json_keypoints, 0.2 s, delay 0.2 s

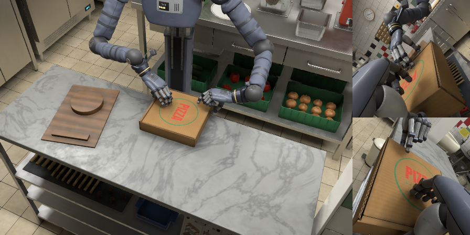R 447 35 61, 8 16 -98, 42 89 17, 79, tips 15 -1 125, 21 95 125, 4 93 126, -12 95 121, -27 93 108. L 463 241 66, 17 -52 -83, 16 85 -50, 40, tips 15 -9 124, 15 -84 125, 6 -44 74, -10 -40 66, -21 -39 60. Base. Camera 1566 334 1149, -68 -14 -72, -21 98 1
{"right": {"points": [438.2, 16.3, 178.8, 426.3, -9.2, 51.9, 468.4, 79.3, 69.2], "thumb": [15.3, -0.6, 124.7], "index": [20.8, 94.5, 125.2], "middle": [4.2, 93.3, 125.6], "ring": [-12.4, 94.8, 121.5], "little": [-27.4, 92.7, 107.9]}, "left": {"points": [442.5, 303.5, 165.7, 467.4, 266.1, 50.4, 458.0, 215.0, 80.7], "thumb": [15.0, -8.9, 124.3], "index": [15.2, -84.4, 125.3], "middle": [6.1, -43.6, 74.4], "ring": [-9.7, -40.2, 66.4], "little": [-21.5, -39.0, 60.0]}, "base": [0.0, 0.0, 0.000]}

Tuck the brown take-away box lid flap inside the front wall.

{"right": {"points": [438.8, 20.1, 181.1, 426.7, -5.7, 54.3, 468.9, 83.2, 71.5], "thumb": [15.4, -0.1, 124.7], "index": [20.7, 95.1, 125.2], "middle": [4.2, 94.0, 125.7], "ring": [-12.4, 93.9, 121.6], "little": [-28.1, 95.9, 106.3]}, "left": {"points": [445.0, 312.6, 167.8, 469.8, 275.1, 52.6, 460.4, 224.0, 82.8], "thumb": [14.8, -9.2, 124.2], "index": [15.4, -84.6, 125.2], "middle": [6.1, -43.6, 74.3], "ring": [-10.6, -40.2, 65.9], "little": [-21.3, -39.1, 60.1]}}
